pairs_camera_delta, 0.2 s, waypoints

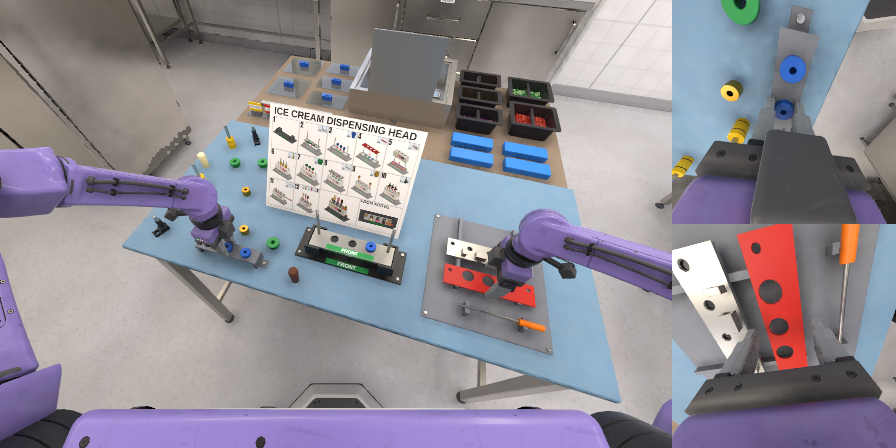R 387 136 693, 0 58 82, -30 78 -55, 72. L -294 60 755, 0 57 82, -30 78 -55, 27. Base. Head 0 55. Camera 693, 0 -58 -82

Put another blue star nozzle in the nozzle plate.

R: position x=+0 y=+0 z=+0 | L: position x=+1 y=-11 z=-15 grip=-26 | base forward=+0 left=+0 turn_left=+0.0 | head pan=+0.0 tilt=-0.2
